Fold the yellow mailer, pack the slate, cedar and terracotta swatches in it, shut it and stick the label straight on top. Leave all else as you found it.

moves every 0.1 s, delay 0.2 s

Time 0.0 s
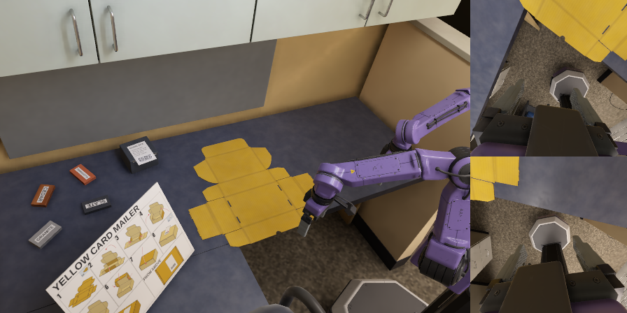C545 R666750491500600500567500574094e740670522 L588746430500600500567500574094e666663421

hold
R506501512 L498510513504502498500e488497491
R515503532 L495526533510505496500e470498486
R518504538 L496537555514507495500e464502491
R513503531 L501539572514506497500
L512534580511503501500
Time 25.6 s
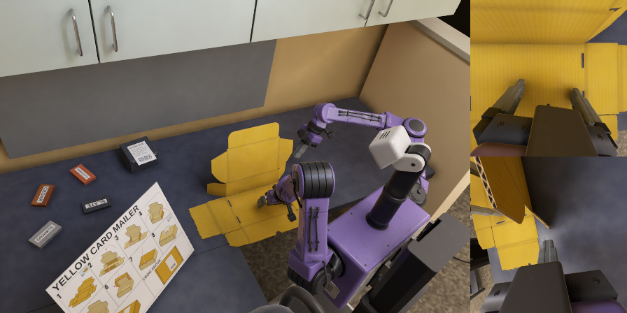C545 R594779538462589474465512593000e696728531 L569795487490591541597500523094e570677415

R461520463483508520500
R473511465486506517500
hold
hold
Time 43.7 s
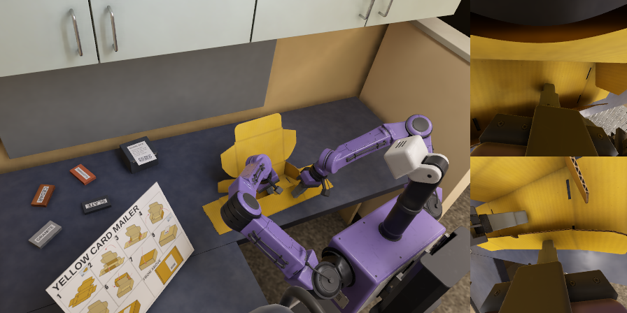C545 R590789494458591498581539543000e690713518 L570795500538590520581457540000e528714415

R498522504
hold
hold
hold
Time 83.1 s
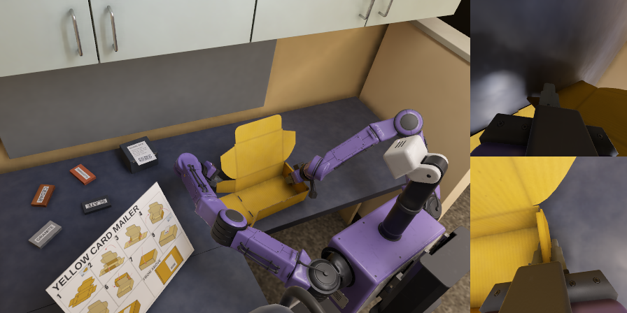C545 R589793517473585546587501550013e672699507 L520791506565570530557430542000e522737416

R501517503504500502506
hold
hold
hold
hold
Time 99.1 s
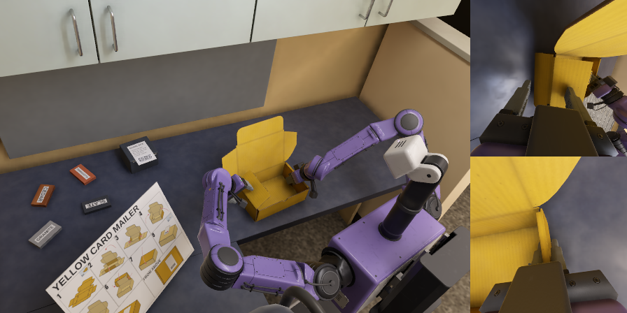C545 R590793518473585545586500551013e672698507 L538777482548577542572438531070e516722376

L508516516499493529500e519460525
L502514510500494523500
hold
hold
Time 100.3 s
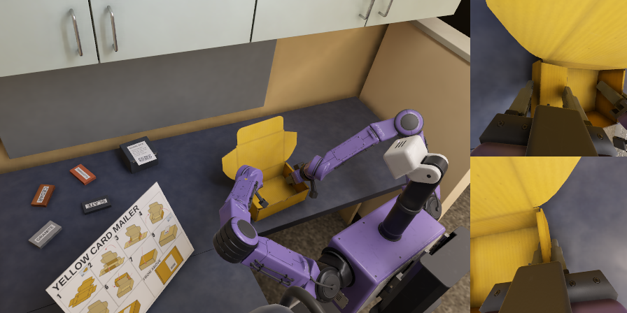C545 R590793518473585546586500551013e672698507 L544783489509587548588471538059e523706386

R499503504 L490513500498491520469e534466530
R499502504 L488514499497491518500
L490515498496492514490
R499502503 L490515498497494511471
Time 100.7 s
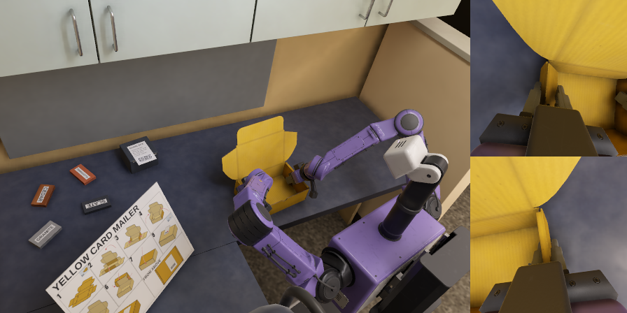C545 R590793518473585546586500551013e672698507 L541787490487587548589488545029e531696393

L493514499500496507500
hold
L497512501501499502494
L498514501
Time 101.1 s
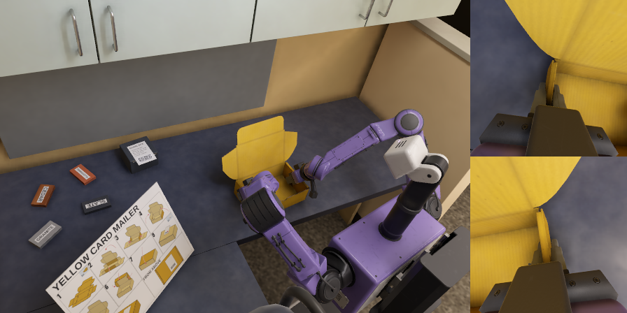C545 R590793518473585546586500550013e672698507 L539789489475586545587498550014e538691399

L498517501501500502500
L498519501
L499521500501500501500
R499503503504500502500 L499521500501500501500
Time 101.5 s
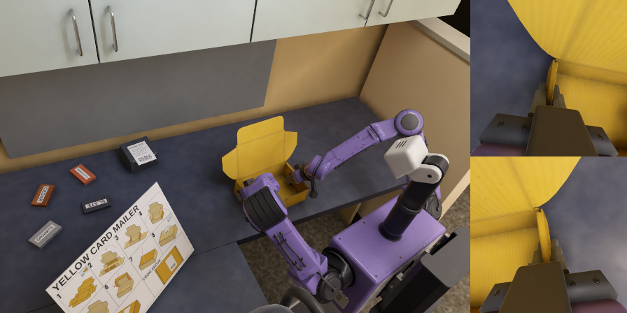C545 R590793518473585546586500550013e672698507 L539789489473584547586500551014e540690400

L499520500
hold
L500517500501500500504
hold
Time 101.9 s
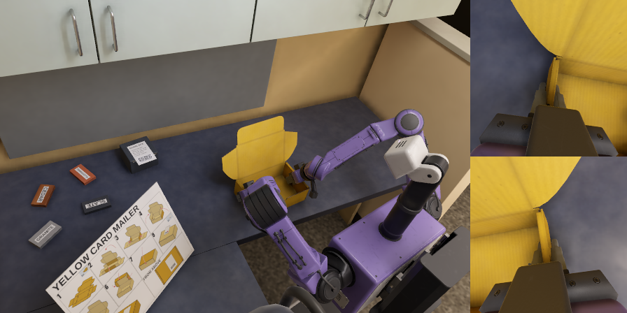C545 R590793518473585546586500550013e672698507 L539792489472583549586500550013e540690402

hold
hold
L499514501
hold
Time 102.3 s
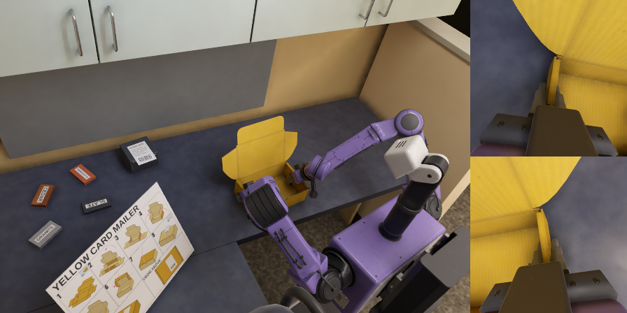C545 R590793518473585546587500550013e672698507 L539792489472583548586500551014e540690403

hold
hold
R497498502500500500507 L498510501
R495495502497499498527e503502502 L498507501501500500490
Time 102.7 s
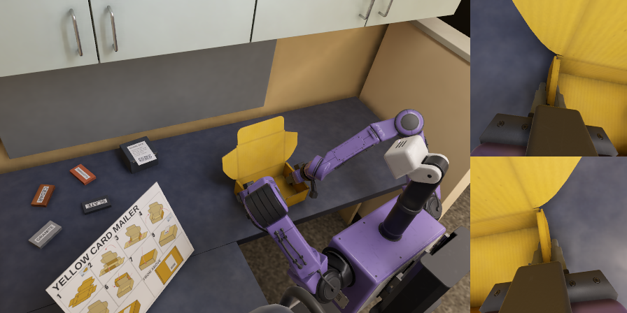C545 R590793518473585546587501550013e672698507 L539793489472583548586500551013e540690403

R495494502496499497500e503502503
Re502502502 L498506501
hold
R499496501500500500500
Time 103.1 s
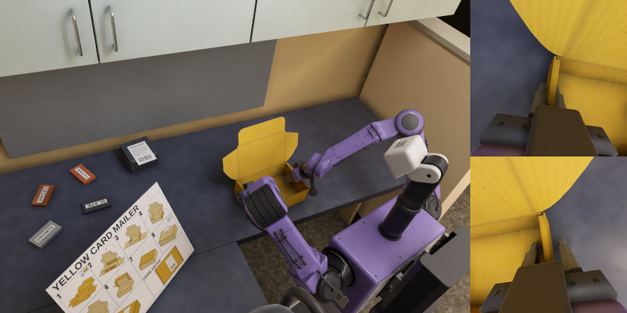C545 R589792518474586543586500551040e672699507 L539793489472583548586500550013e540691402

R499476501
R500453501501499499503e520485492
R502436500501494497500e529483491
R505431500502488494506e533486493
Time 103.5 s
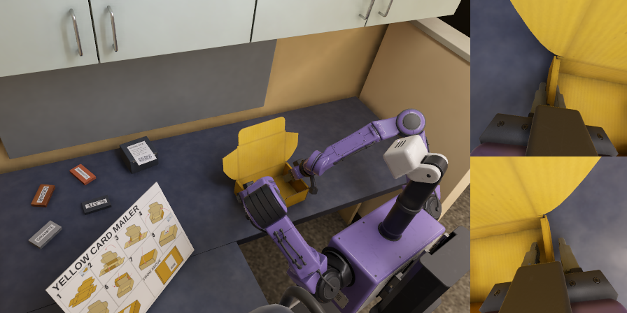C545 R589788518475587543586500551040e673698507 L539793489472583548586500550013e540691402

R510434499502479489500e535492496
R514439499503471485505e535497499
R518443499504464482500e533501501
R520445500505461480505e529503502
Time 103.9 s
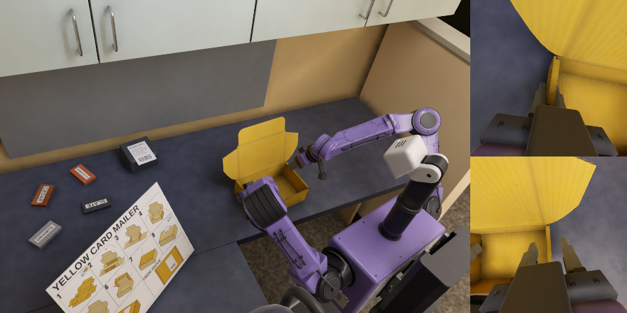C545 R590770518474587542581495559047e682694504 L539793489472583548586500550013e540691402

R520446500505460480500
R519447501505459479505
R513452507503459480500
R504458515501459480507e495506506
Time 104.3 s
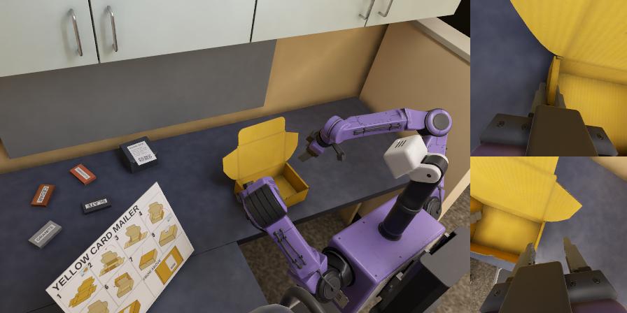C545 R596753517476590537551479583057e692694504 L539793489472583548586500550013e540691402

R489468529498459481500e476510511
R475477541495459481507e457514514
R465484549493459481500e440517512
R458489551492461482503e426519506
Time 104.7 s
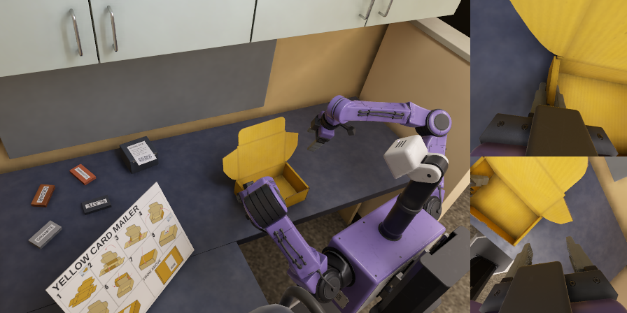C545 R598738522482594528502472596077e693695506 L539793489472583548586500550013e540691402

R452493539492466485500e419519496
R446495521494474489500e416518485
R439498497496483493500
R437500480
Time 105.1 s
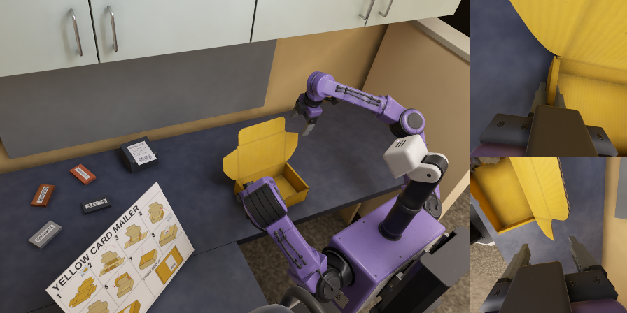C545 R587734536491599514460484590079e673700508 L539793489472583548586500550013e540690402

R450502477500496499500
hold
hold
L498506501501500501500
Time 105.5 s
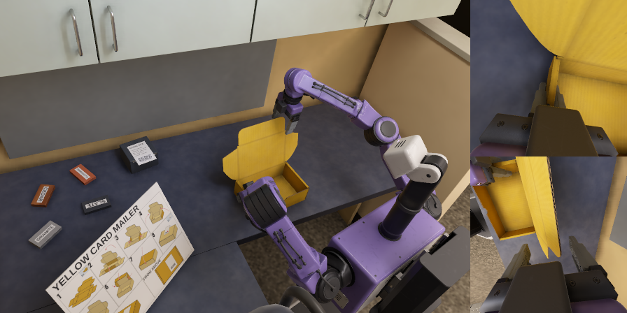C545 R571733533495599510450489586079e649704500 L539793489472583548586500550013e540690402

hold
hold
hold
hold
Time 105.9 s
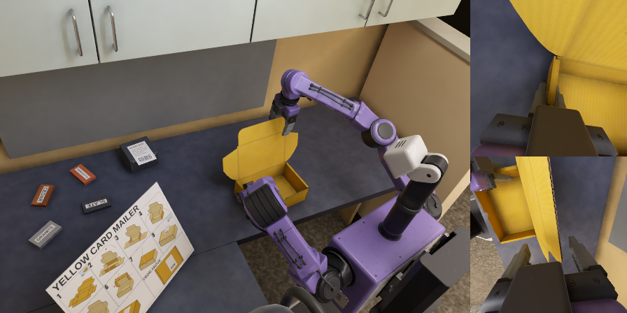C545 R568733531494599511450488586079e646705498 L539793489472583548586500550013e540691402

hold
R498501502
R497501502
hold
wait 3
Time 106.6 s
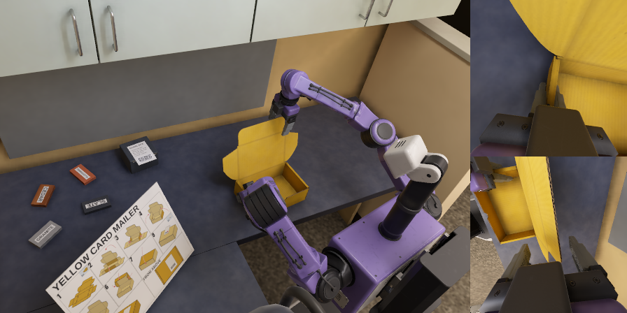C545 R568733531494599511450488586079e645705498 L539793489472583548586500550013e540691402

R498501501500500500460
R498501501500500500460
R499501501500500500460
R499501501500500500460
R499503501
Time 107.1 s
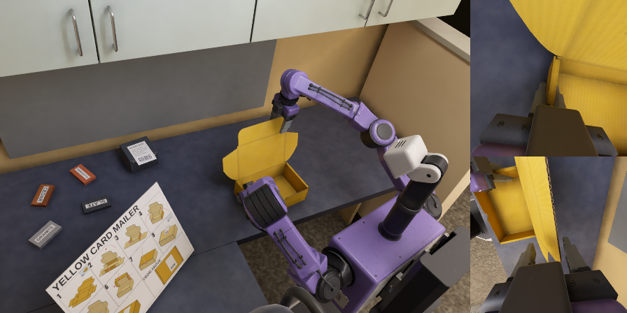C545 R568733531494599511450488586056e645705498 L539793489472583548586500550013e540691402

hold
hold
hold
hold
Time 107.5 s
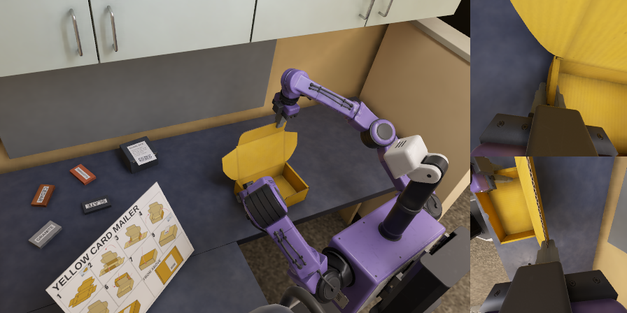C545 R568732531494599511450488586002e645705498 L539793489472583548586500551013e540690402

hold
R500505501503500501500
R502505497510500506500
R505505492517500510500e548481519
R508505489524500514500e558478519
R510506486530500517500e561479515
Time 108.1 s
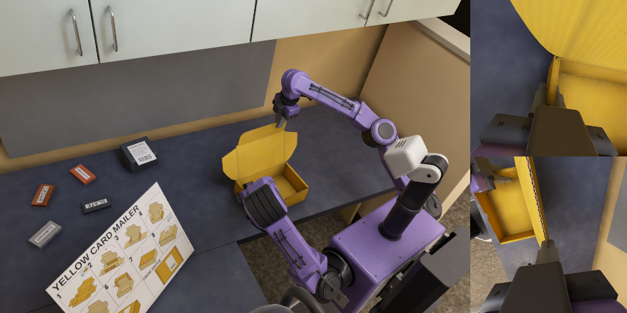C545 R568732531493599512450486586002e648704499 L539793489472583548586500551013e540690402

R510508485534500520500e558480509
R510510485537500521500e550481503
R509512487538500522500e539483497
R507513490538500522500e526485493
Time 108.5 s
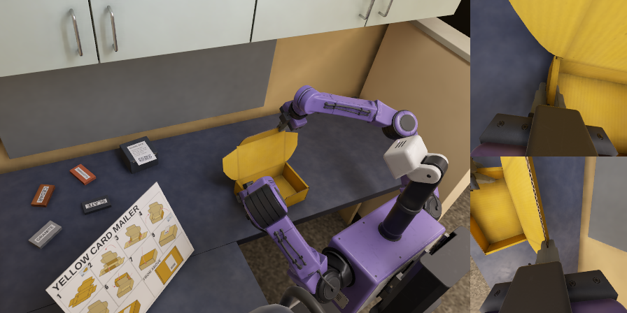C545 R570733527477588540456453577002e666697504 L539793489472583548586500551013e540691402

R506515492538500522500e512487489
R505516494537500521500e498488487
R504516496537500521500e484491486
R503517498537500521500e469495485
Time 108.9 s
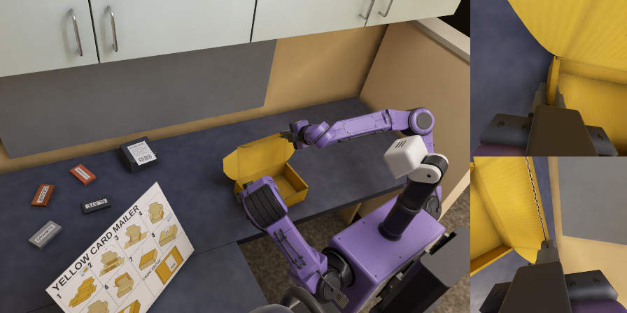C545 R572736523459557571472418550002e676693502 L539793489472583548586500550013e540690402

R502517500538500522500e456501485 L498506501
R501516501538501522500e444511486
R501516502538501523500e438523491
R500514503538500523500e438537498
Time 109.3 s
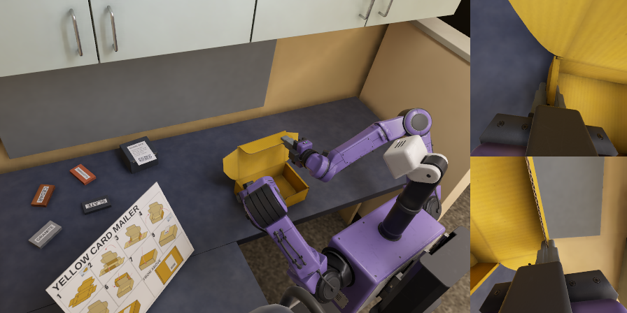C545 R573740521450514585493401512002e669691499 L539793489472583548586500550013e540690402

R499511502530500518500e452535501
R500503501509499505500e485508497
R501494499488500493500
R501488499472500483500 L497506500
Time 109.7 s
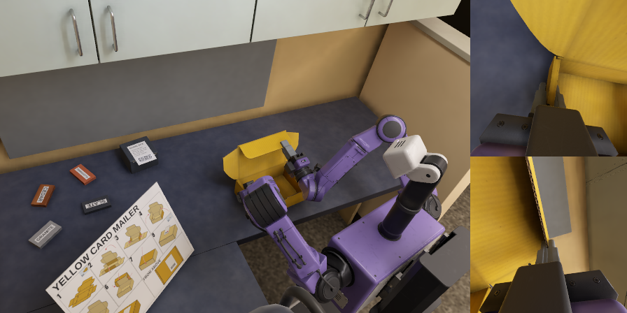C545 R573745522452475584513403478002e651699497 L539793489473584548587500550013e540690402

R501486499465500479500e559467500
R500485500463500477500e560478507
R499485501462500477500e554489511
R498485503462500477500e543497512
